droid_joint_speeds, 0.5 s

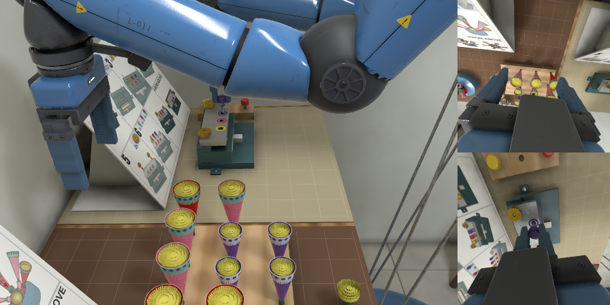R joints 8 10 88 0 -98 78, 496 -273 904, 0 0 -100, -100 -8 0, 20. L joints -3 29 84 0 -113 3, 595 187 1040, 0 0 -100, 0 -100 0, 94. Torso joints 805. Base. Camera 343 629 1343, 13 -83 -55, -99 -12 -5

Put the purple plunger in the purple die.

[0.00, 0.00, -0.11, 0.00, 0.10, 0.00, 1.00, 0.00, 0.00, 0.00, 0.00, 0.00, 0.00, 0.00, 0.000, 0.000, 0.000, 0.000]
